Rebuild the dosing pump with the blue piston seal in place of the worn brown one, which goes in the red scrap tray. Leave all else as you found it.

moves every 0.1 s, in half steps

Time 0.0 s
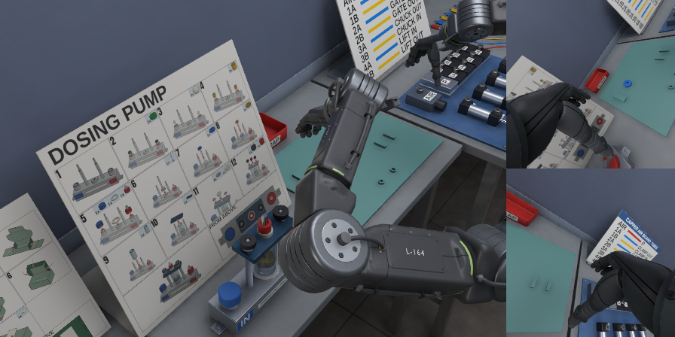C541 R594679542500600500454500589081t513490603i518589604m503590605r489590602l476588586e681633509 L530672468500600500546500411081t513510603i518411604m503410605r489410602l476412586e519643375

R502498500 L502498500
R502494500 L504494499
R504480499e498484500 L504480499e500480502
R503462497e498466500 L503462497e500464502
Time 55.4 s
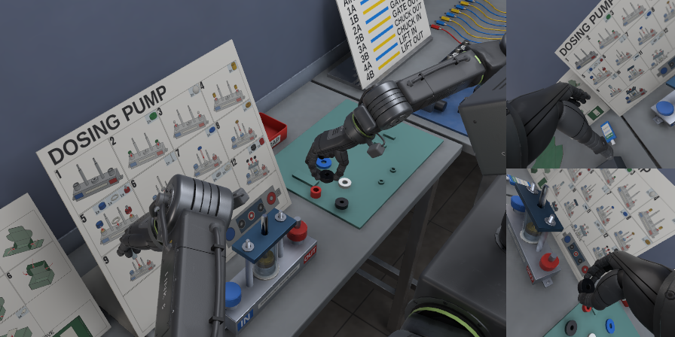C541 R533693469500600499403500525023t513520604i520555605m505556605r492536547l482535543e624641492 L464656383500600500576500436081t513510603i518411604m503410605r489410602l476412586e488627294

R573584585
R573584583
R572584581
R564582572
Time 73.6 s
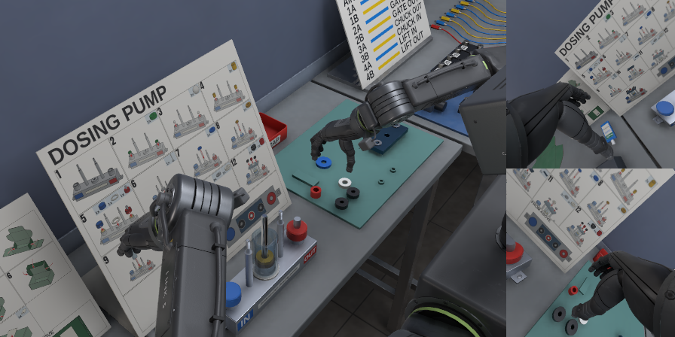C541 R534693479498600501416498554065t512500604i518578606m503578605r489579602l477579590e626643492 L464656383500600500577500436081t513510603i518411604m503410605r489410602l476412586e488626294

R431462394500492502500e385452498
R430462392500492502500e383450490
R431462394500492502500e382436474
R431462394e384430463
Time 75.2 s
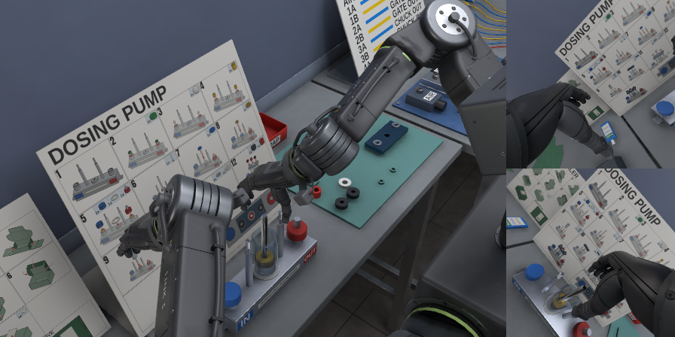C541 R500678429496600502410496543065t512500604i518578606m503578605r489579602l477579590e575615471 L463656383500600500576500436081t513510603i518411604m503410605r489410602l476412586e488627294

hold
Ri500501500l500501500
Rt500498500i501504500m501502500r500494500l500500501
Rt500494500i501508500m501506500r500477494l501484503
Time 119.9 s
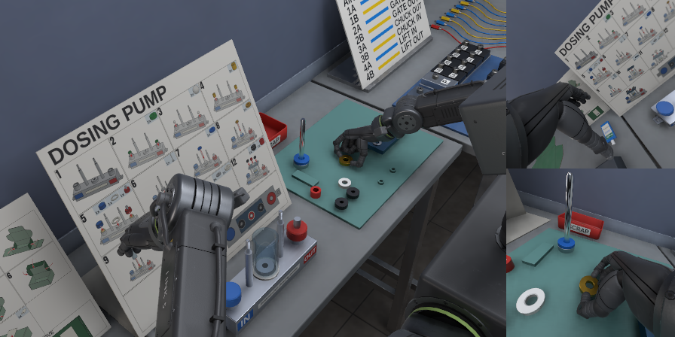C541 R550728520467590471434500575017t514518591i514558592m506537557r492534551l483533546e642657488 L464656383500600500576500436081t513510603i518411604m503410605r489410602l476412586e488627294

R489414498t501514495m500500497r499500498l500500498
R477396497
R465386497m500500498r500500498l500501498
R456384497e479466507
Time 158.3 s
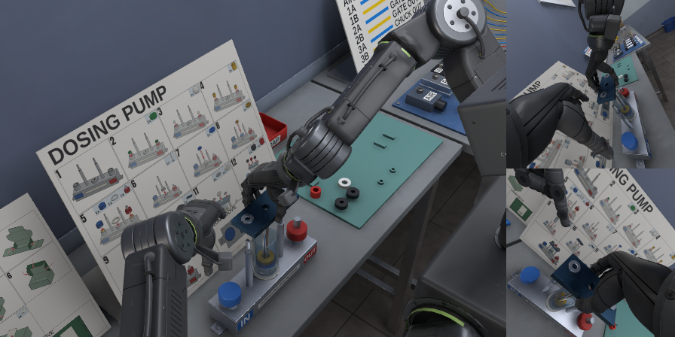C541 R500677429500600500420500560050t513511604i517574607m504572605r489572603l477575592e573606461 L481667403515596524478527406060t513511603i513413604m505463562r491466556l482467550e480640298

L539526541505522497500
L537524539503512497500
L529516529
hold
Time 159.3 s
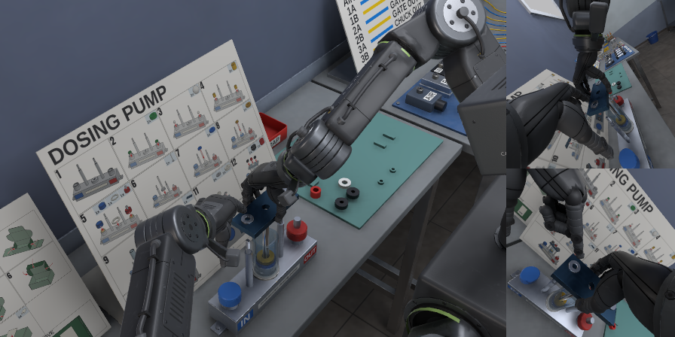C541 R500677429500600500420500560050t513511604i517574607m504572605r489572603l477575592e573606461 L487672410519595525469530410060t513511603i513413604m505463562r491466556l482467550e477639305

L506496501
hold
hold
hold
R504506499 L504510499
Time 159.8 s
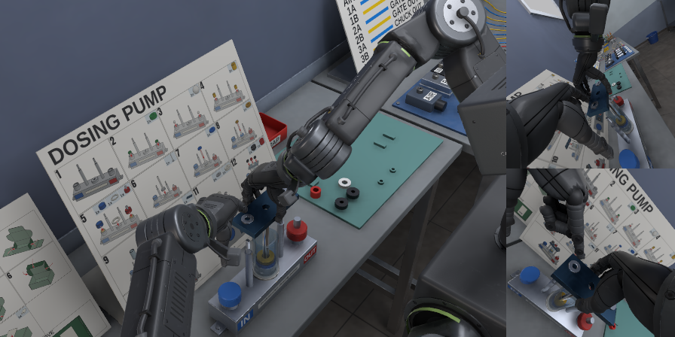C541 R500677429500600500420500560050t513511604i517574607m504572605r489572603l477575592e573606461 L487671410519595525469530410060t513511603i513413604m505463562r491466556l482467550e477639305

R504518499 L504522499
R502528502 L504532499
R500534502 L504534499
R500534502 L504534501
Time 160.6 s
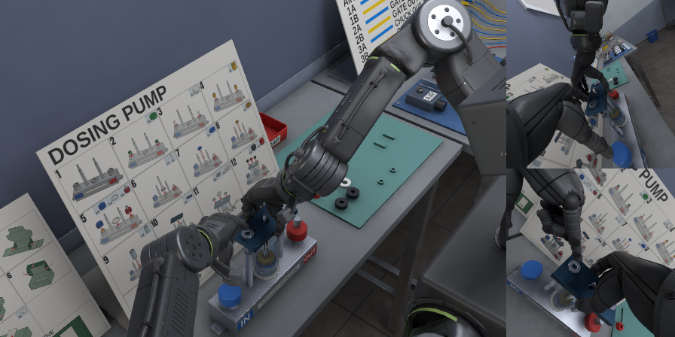C541 R499687429500600500420500560050t513511605i517574607m504572605r489572603l477575592e569610461 L487683410519595525469530410060t513511603i513413604m505463562r491466556l482467550e476642305

Re498500498
R504500499
hold
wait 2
L504506507
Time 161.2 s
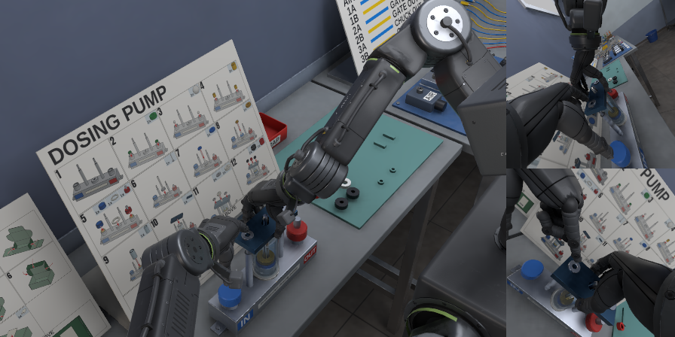C541 R499688429500600500420500560050t513511605i517574607m504572605r489572603l477575592e569610461 L487684410519595525469530410060t513511603i513413604m505463562r491466556l482467550e476642305

L504512511
L505516513
L504514509
L505512505
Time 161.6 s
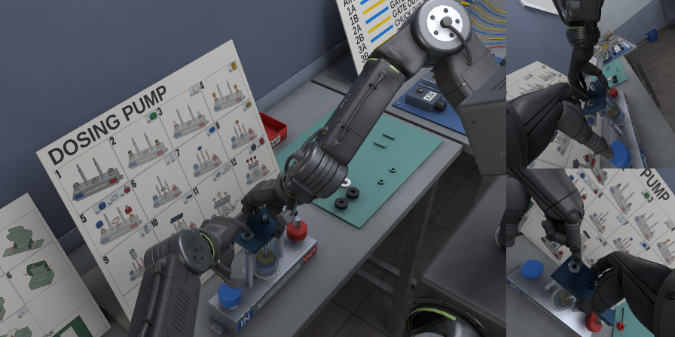C541 R499688429500600500420500560050t513511605i517574607m504572605r489572603l477575592e569610461 L488686412519595525469530410060t513511603i513413604m505463562r491466556l482467550e475642307

Rt499517498i500500501m500488498r501498499 L504512501
hold
hold
hold
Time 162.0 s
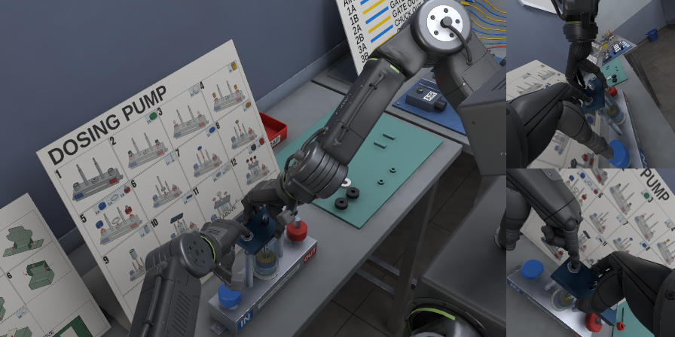C541 R499688429500600500420500560050t513511605i517576608m503572605r490572602l477575592e569610461 L488688412519595525469530410060t513511603i513413604m505463562r491466556l482467550e475643308

hold
L503498497
hold
L503498495
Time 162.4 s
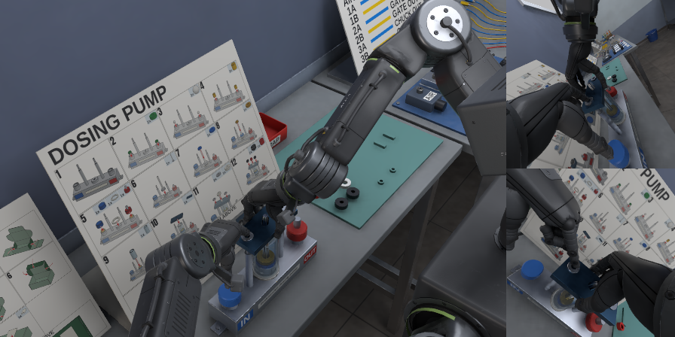C541 R499688429500600500420500560050t513511605i517576608m503572605r490572602l477575592e569610461 L488688411519595525469530410060t513511603i513413604m505463562r491466556l482467550e475643307

L505498495
hold
L505498495
hold
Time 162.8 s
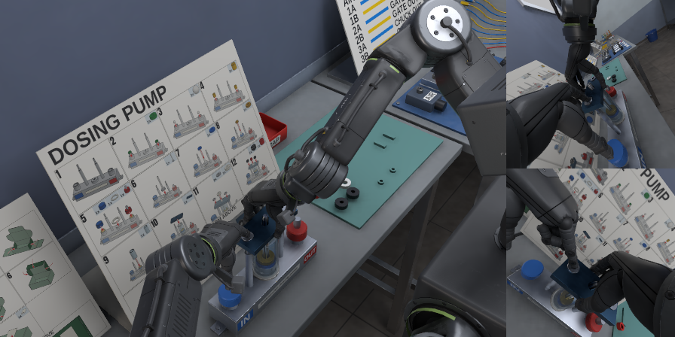C541 R499688429500600500420500560050t513511605i517576608m503572605r490572602l477575592e569610461 L488688411519595525469530410060t513511603i513413604m505463562r491466556l482467550e475643306

hold
hold
L501496506
L501494512
L498494519
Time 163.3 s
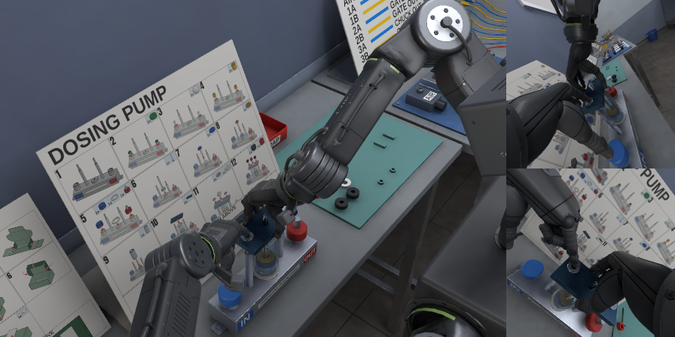C541 R499688429500600500420500560050t513511605i517576608m503572605r490572602l477575592e569610461 L488687412519595525469530410060t513511603i513413604m505463562r491466556l482467550e475643307

L497496523
L495498524
L497498523
L499502516
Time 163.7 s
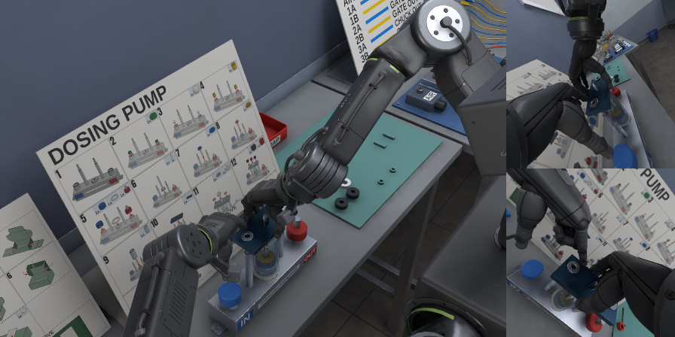C541 R499688429500600500420500560050t513511605i517576608m503572605r490572602l477575592e569610461 L486687416519595525469530410060t513511603i513413604m505463562r491466556l482467550e474642311

L500506508
L502506502
L504506499
L505502497
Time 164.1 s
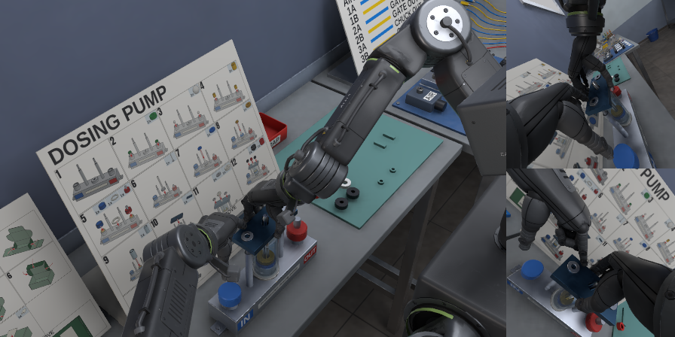C541 R499688429500600500420500560050t513511605i517576608m503572605r490572602l477575592e569610461 L486688416519595525469530410060t513511603i513413604m505463562r491466556l482467550e473642312

L505500495
L505500495
L505500495
L505500495
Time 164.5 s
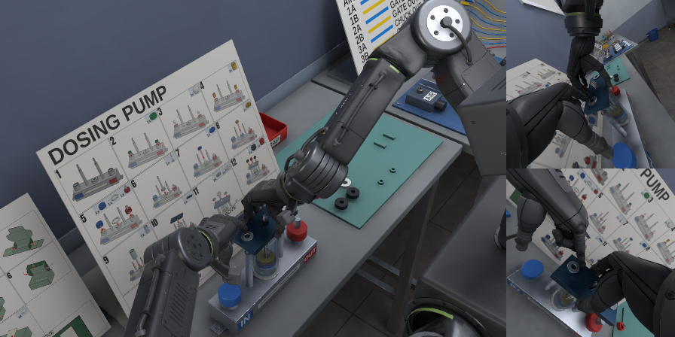C541 R499688429500600500420500560050t513511605i517576608m503572605r490572602l477575592e569610461 L487688415519595525469530410060t513511603i513413604m505463562r491466556l482467550e473643311

L505498493
hold
hold
hold
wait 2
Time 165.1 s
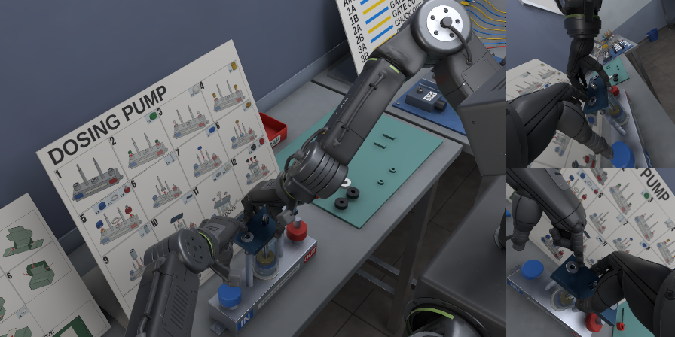C541 R499688429500600500420500560050t513511605i517576608m503572605r490572602l477575592e569610461 L487688414519595525469530410060t513511603i513413604m505463562r491466556l482467550e474643310

L504498499
hold
L506498499
hold
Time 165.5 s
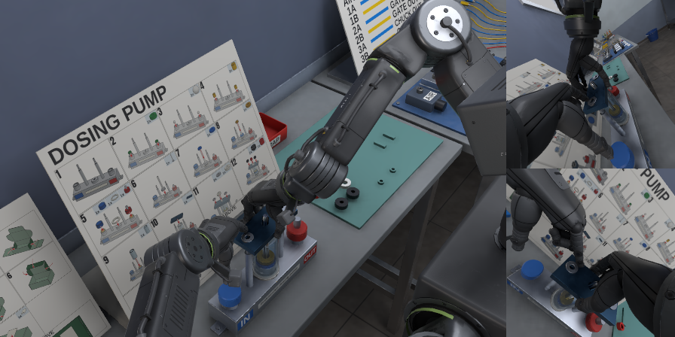C541 R499688429500600500420500560050t513511605i517576608m503572605r490572602l477575592e569610461 L487688414519595525469530410060t513511603i513413604m505463562r491466556l482467550e474643310

hold
hold
R502500502 L502490500
R502502502 L502480498
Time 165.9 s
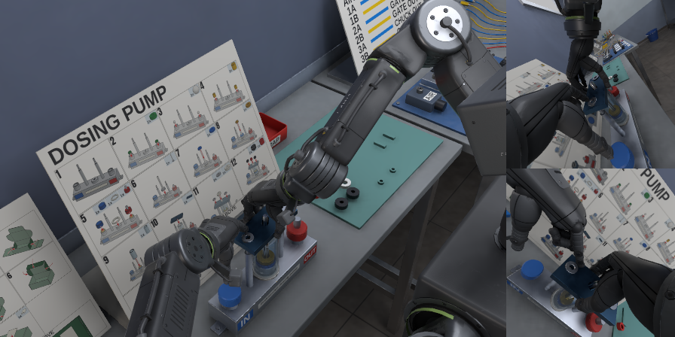C541 R499688429500600500420500560050t513511605i517576608m503572605r490572602l477575592e569610461 L487688414519595525469530410060t513511603i513413604m505463562r491466556l482467550e474643310

R502504500 L496464489
R504504499500498502500 L487452478e510488481
R504502501499498504500 L472438465498492502500
R505502503497498507500 L462430457497484503500
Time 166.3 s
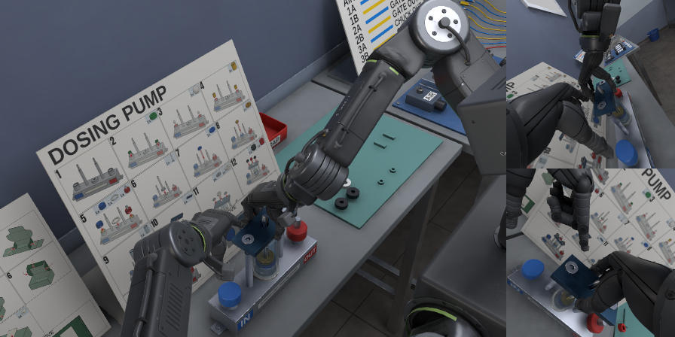C541 R499689429499600500420499559050t513511605i517576608m503572605r490572602l477575592e569610461 L483679410518595525471530409060t513511603i513413604m505463562r491466556l482467550e476641306

R505502503497500507500 L462438455493472504500
R504502501497500507500e501516516 L463452461489462504500
R504502501e500522520 L466464464487456507500
R504504501497500505500e498524521 L467468468487454507500
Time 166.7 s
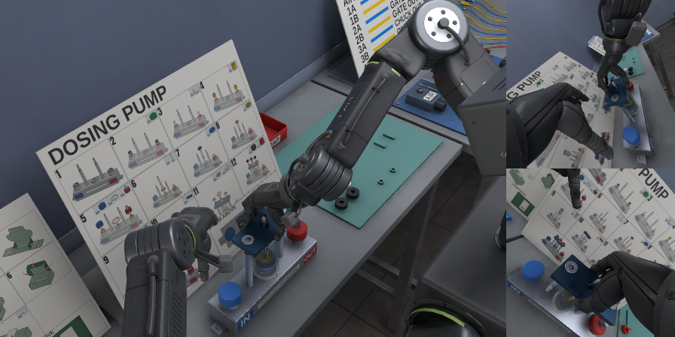C541 R499690429496600498420498559050t513511605i517576608m503572605r490572602l477575592e569612464 L476672403510597522491523403060t513511603i513413604m505463562r491466556l482467550e480640299

R502504502e497518515 L467468468487454505500
R504506499499500504500 L467468468487454505500
R502508500 L467466468486454503500
R504510499 L467468468486454503500
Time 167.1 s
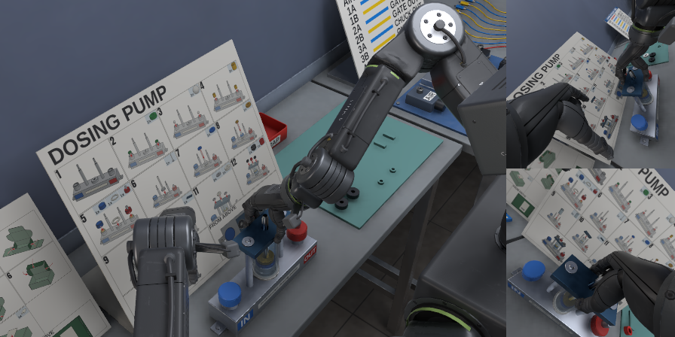C541 R499691429494600497420497559050t513511605i517576608m503572605r490572602l477575592e569614466 L470666397503599517517516403060t513511603i513413604m505463562r491466556l482467550e483638295

R502510500t500517497r500497501 L466468466486454501500
R504510499 L466468466486454501500
R502508500 L465468469486454501500
R504506501 L465468469485456499500
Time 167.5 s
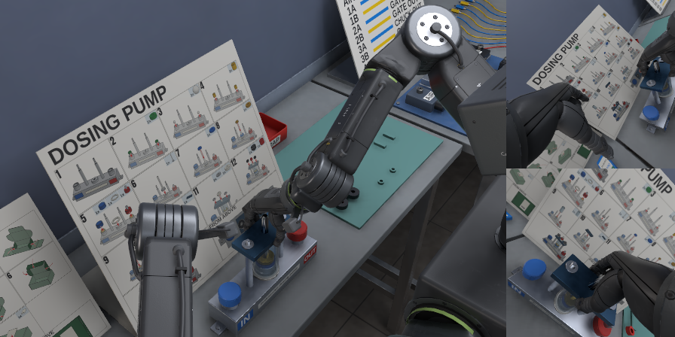C541 R499693429494600497420496559050t513511605i517576608m503572605r489572603l477575592e568616466 L463661392499600509543508410060t513511603i513413604m505463562r491466556l482467550e484636294

L465468471485456499500
L467470470487458499500
R502498500 L474474475489464498500
L482480481491474498500
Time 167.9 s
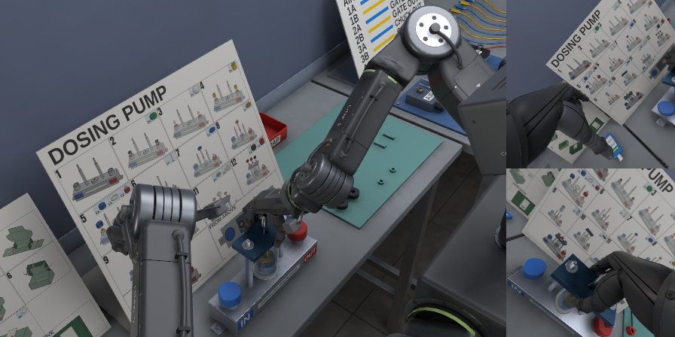C541 R499694429494600497420496559050t513511605i517576608m503572605r489572603l477575592e568616466 L457657387500600502563502422060t513511603i513413604m505463562r491466556l482467550e484633295

L492488490
hold
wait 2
R504500499t499512498m501491498r500499500
Rt500504500i500499500m500497500
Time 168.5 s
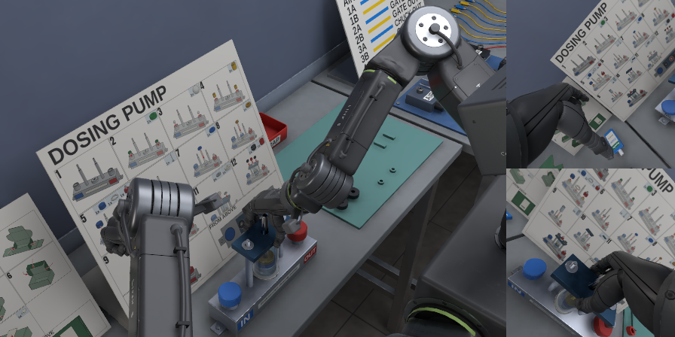C541 R499694429494600497420496559050t513511605i517576608m503572605r489572603l477575592e568616466 L456656386500600500566500425060t513511603i513413604m505463562r491466556l482467550e484632296

Rt500499500i500501500m500501500r500501500
R502496502t500499500i500502500l500501499
R504484501t500499500m500502500r500503500l500502499
R505468505t500498500m500502500r500503500l500503499
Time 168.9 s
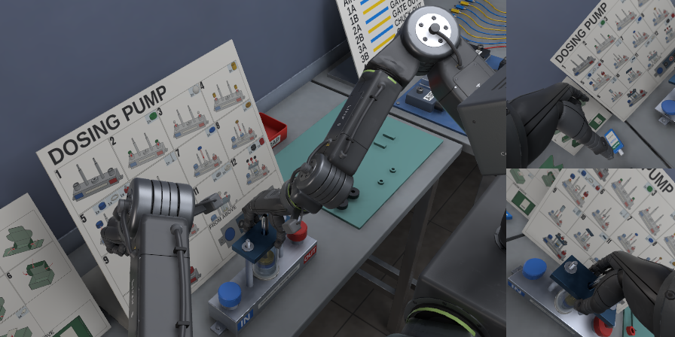C541 R499693429494600498420496559054t513508605i517577608m503574605r489573603l477574592e568616466 L456656386500600500566500425060t513511603i513413604m505463562r491466556l482467550e484632296

R516454519497498503500t500498500m500503500r500503500l499505498
R529448539495496503500t500498500r500502500
R547464568491492506500t500493500i500506499m500503500r500503500e595496562
R562486589487488507500t499493500i500508498l500503499e614516576
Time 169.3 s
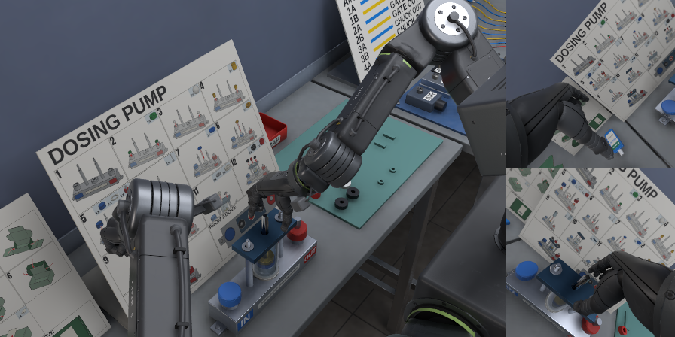C541 R503686434492600495418496558058t513506605i517577608m503576605r489576603l477576591e578613471 L456656385500600500566500425060t513511603i513413604m505463562r491466556l482467550e484632296

R571506602485486507500t499495500e630536585
R574516607485484507500i500504499r500501499e640552581
R574526607485484507500i500502499e643562568
R571532605485486507500i500500499e643582558
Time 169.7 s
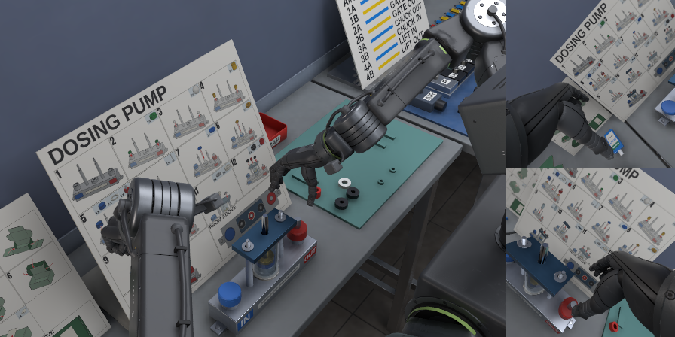C541 R515688452488598485414497550067t513501605i517582606m503578605r489578602l477579590e601621485 L456656386500600500566500425060t513511603i513413604m505463562r491466556l482467550e484632296

R571538604485486505500i500498499e639598546
R571544602485486505500i501499499e634608533
R571552602487486505500i501502498e620600515
R568558600487488505500e605592502
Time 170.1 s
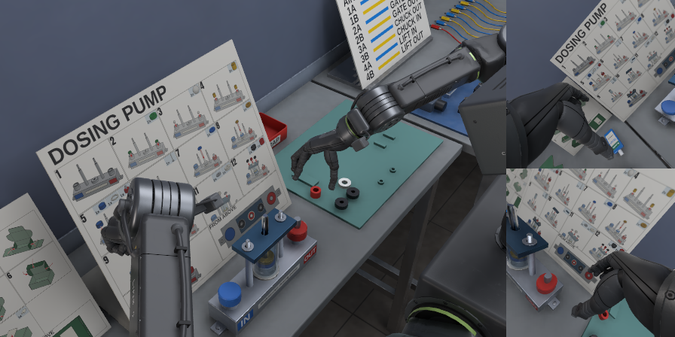C541 R526695469487596475410499543064t513501605i518578607m503578605r489578602l477579590e625638491 L456656386500600500566500425060t513511603i513413604m505463562r491466556l482467550e484632296

R565564597487488505500e589576493
R563568593487488505500i500500499
R560572591489488504500
R560574590489488504500
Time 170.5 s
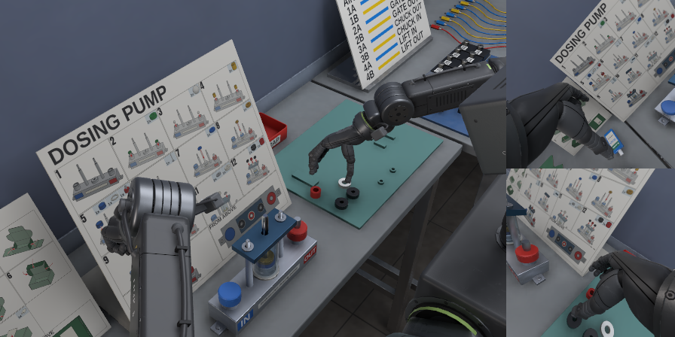C541 R537706485486593466407499537065t513501605i518579605m503578605r489578602l477579590e638650490 L456656386500600500566500425060t513511603i513413604m505463562r491466556l482467550e484632296

R557572586490488502500
R553568577490488502500
R539558557492492502500
R526548535
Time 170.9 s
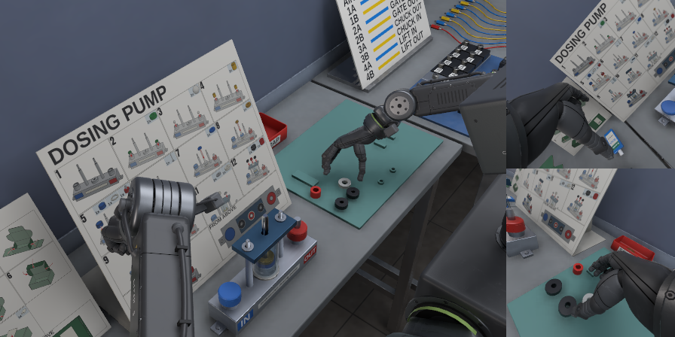C541 R546718498487590459405500531065t513501605i518579605m503578605r489578602l477579590e641655489 L456656386500600500566500425060t513511603i513413604m505463562r491466556l482467550e484632296

R512530516498498500500
R505514505
R502502500
L502498498
hold
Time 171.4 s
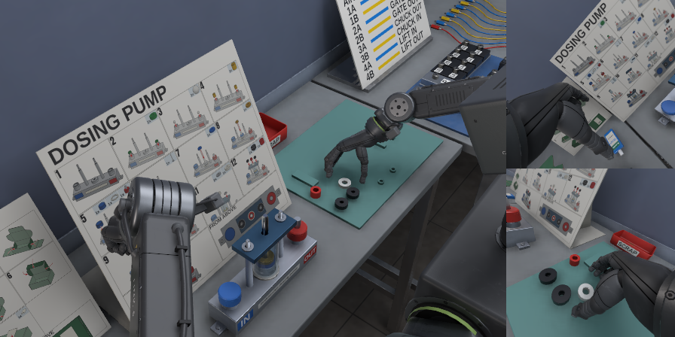C541 R548722500487590458405500530065t513501605i518579605m503578605r489578602l477579590e641656489 L456656386500600500566500425060t513511603i513413604m505463562r491466556l482467550e484632296

hold
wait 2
R499498496
hold
hold
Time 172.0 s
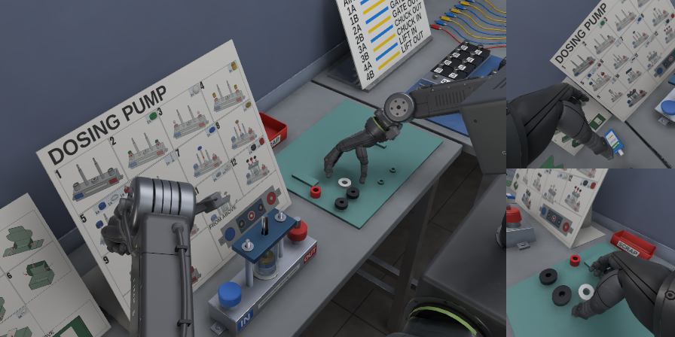C541 R547722500487590458405500530065t513501605i518579605m503578605r489578602l477579590e641656489 L456656386500600500566500425060t513511603i513413604m505463562r491466556l482467550e484632296

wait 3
Rt500497500i498503500m500489498r500494500l500499500
Rt500493500i497507500m501470485r501473492l502484503
Rt500491499i496509499m501463469r502458473l505461493
Rt500492498i496507498m502470464r502463460l506455471
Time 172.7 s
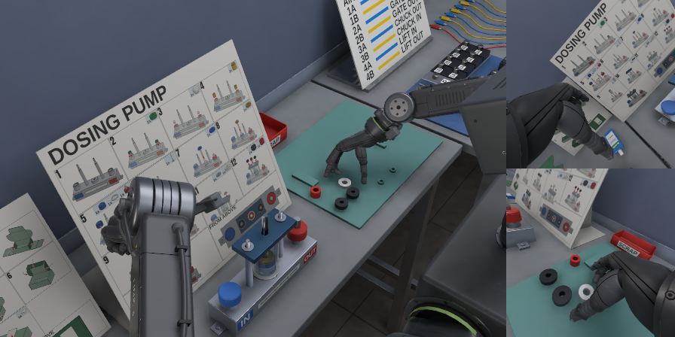C541 R547722500487590458405500530061t512494605i515586605m504550592r490552594l479562593e641656489 L456656386500600500566500425060t513511603i513413604m505463562r491466556l482467550e484632296

Rm501487474r501481465l503471460
Rt500497499r501495481l501491467
Rm500499494l500500486
Rm500500496r500500498l500501495
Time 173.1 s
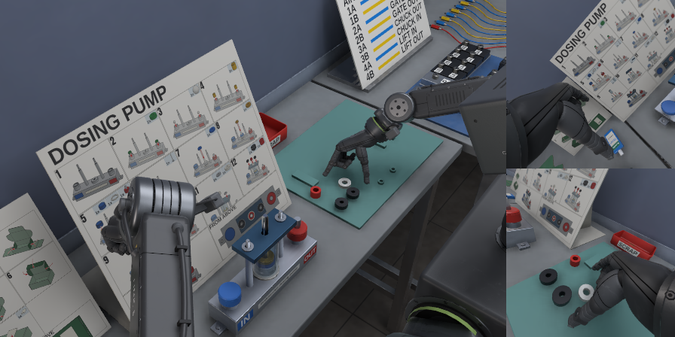C541 R547722500487590458405500530060t512489603i512587604m505537565r492533560l482532553e641656489 L456656386500600500566500425060t513511603i513413604m505463562r491466556l482467550e484632296

Rr500501496
Rr500500498l500500499
Rr500500498l500500499
Rt500509501i500495501r500500499
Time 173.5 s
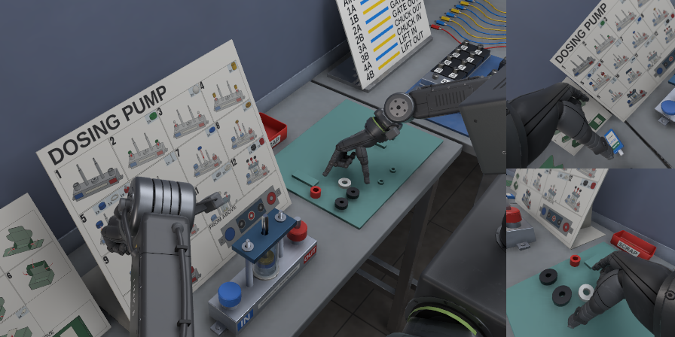C541 R547722500487590458405500530060t512489603i512587604m505537563r492533557l482533551e641656489 L456656386500600500566500425060t513511603i513413604m505463562r491466556l482467550e484632296

R500502498t500512498i500490496
R500504498t500515491i500488491
R500506498t500513487i500491489
R502506498t500510489i500492489
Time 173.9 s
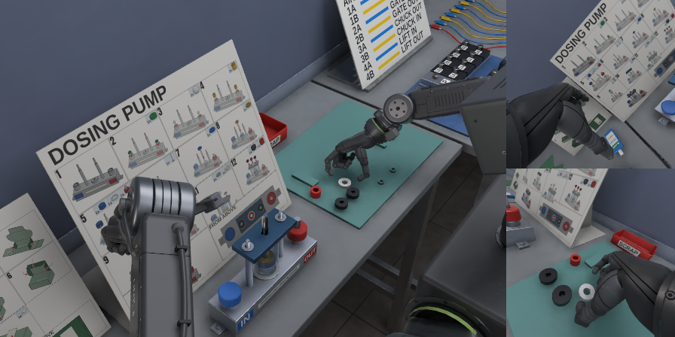C541 R547723500487590458405500530035t513507595i513572596m505537563r492534556l482533550e640657489 L456656386500600500566500425060t513511603i513413604m505463562r491466556l482467550e484632296

R502506498t500503498i500498499
R502506498t501512498i502487496m500500498r500500498l501500499
R500506498t500502499i500499498m500499500r500500499l501500500
R500508498t500502497i500499496
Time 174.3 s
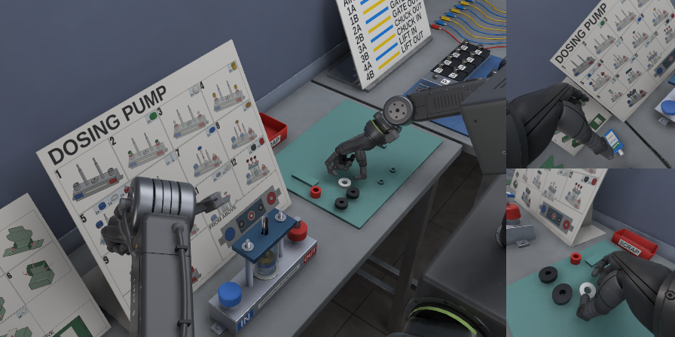C541 R547724500487590458405500530023t513515592i513564592m505536562r492534555l482533550e640657489 L456656386500600500566500425060t513511603i513413604m505463562r491466556l482467550e484632296

R502508498t500499498i500501498m500500501
R502506498t500499499i500500499
R502506498i500499500
R500506498
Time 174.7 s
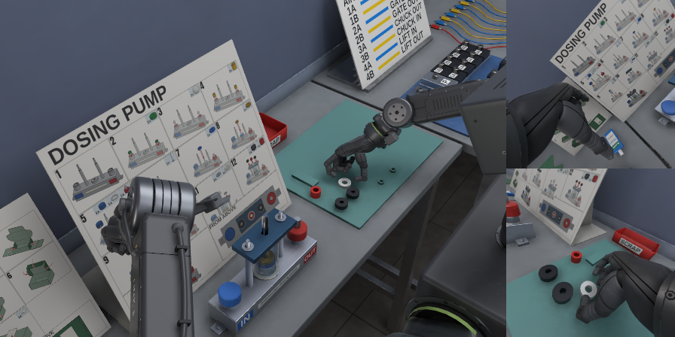C541 R547726500487590458405500530025t513513590i513565591m505537563r492534555l482533550e639657489 L456656386500600500566500425060t513511603i513413604m505463562r491466556l482467550e484632296

R500506498
R502506498
R502508500
R502510500
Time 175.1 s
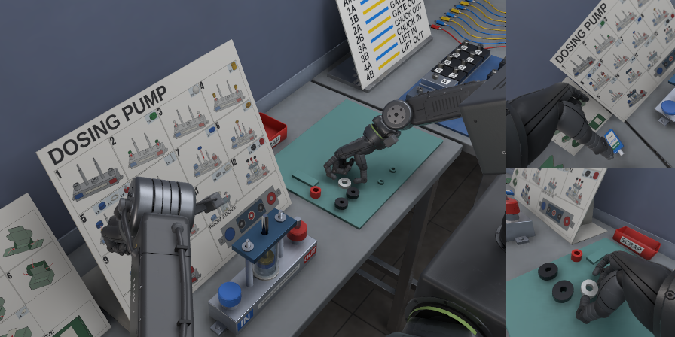C541 R547727500487590458405500530025t513513590i513565591m505537563r492534555l482533550e639658490 L456656386500600500566500425060t513511603i513413604m505463562r491466556l482467550e484632296

R502514500
R502514498
R502510498
hold
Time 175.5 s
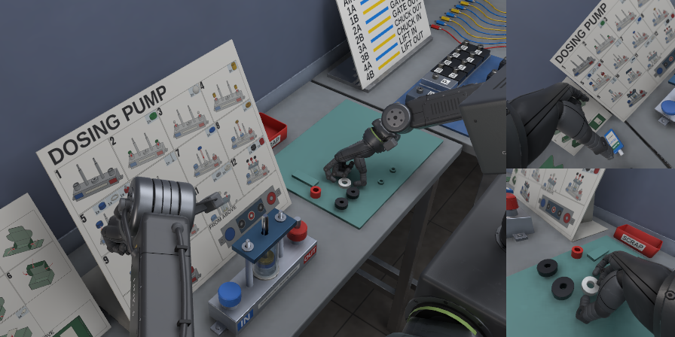C541 R547729500487590458405500530025t513513590i513565591m505537563r492534555l482533550e638659490 L456656386500600500566500425060t513511603i513413604m505463562r491466556l482467550e484632296

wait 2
Rt500503500i500496500
Rt501504500i501495500
hold
Ri501495500
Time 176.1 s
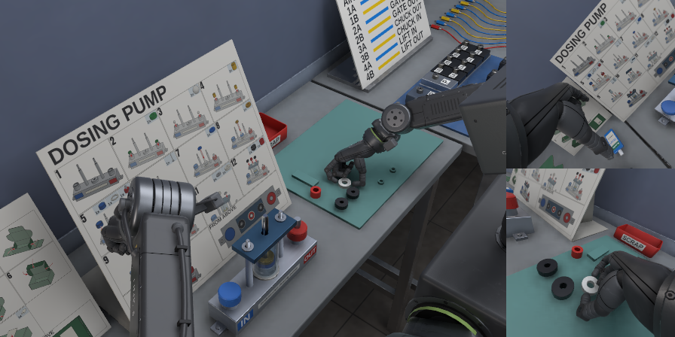C541 R547730500487590458405500530020t514516590i514561591m505537563r492534555l482533550e638659490 L456656386500600500566500425060t513511603i513413604m505463562r491466556l482467550e484632296

Rt500502500i500495500
Rt500502500i500495500
Rt500503500i500495500
Rt500501499i500498499
